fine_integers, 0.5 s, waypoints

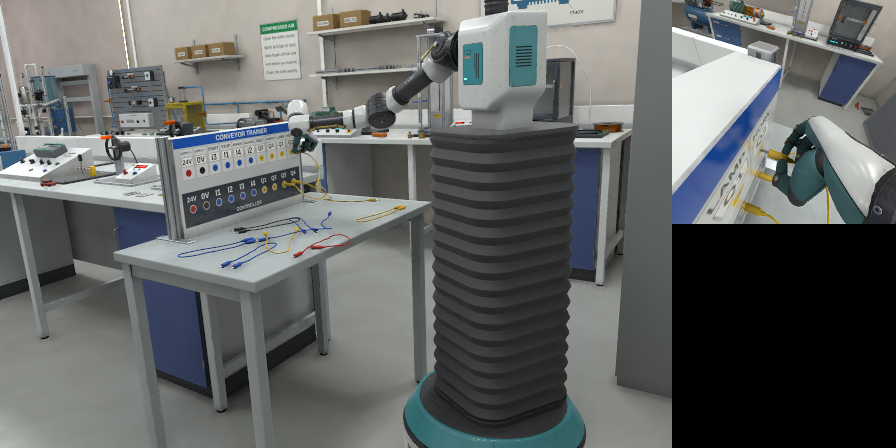R 303 -793 985, 21 -37 -91, -87 -49 0, 1, tips 19 35 106, 19 57 108, 6 45 63, -10 43 56, -22 42 51. Base. Camera 1068 1293 1256, -39 -89 -25, -91 41 -6
30291,-79289,98502,24804,-14427,5470,67,1912,3509,10617,1910,5667,10796,645,4485,6279,-1010,4320,5577,-2195,4194,5070,0,0,0

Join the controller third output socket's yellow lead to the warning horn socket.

30610,-79803,98486,24800,-14434,5473,0,1976,3987,10400,1994,5101,10482,645,4487,6272,-1070,4262,5554,-2156,4195,5063,-23,7,-3
